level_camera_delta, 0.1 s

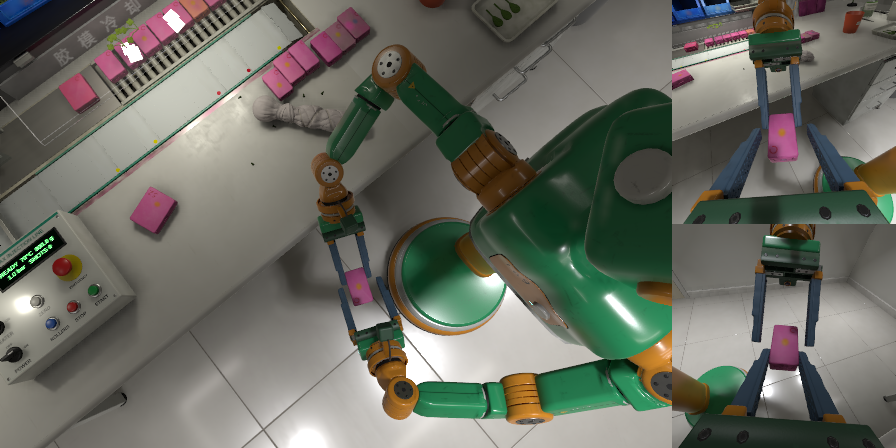R 25 934 58, 23 59 -78, -96 -1 -29, 39. L 37 924 29, -24 57 78, 96 1 29, 66. Camera 1004, -1 99 17, 100 1 0

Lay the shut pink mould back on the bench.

R500500500500500500490 L500499499
